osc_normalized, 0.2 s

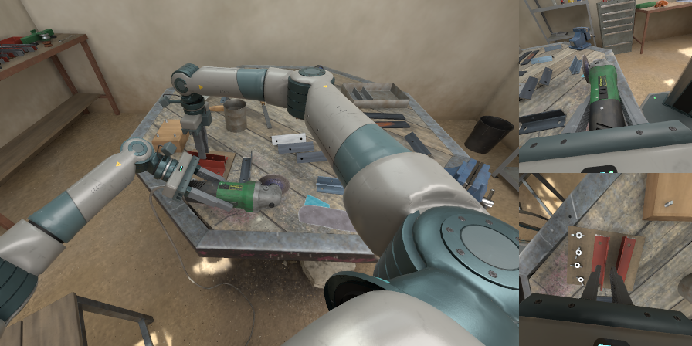R 740 -294 86, 0 0 -100, 68 -73 0, 22. L 497 -247 105, -60 -62 -51, -72 70 0, 60. Base. Head -39 44. Camera 123 -54 600, 56 -45 -70, -62 -78 0

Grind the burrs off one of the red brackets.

[0.000, 0.000, 0.000, 0.000, 0.000, 0.000, 0.65, 0.000, 0.000, 0.000, 0.000, 0.000, 0.000, 0.23, 0.000, 0.000, 0.000, 0.000, 0.000]
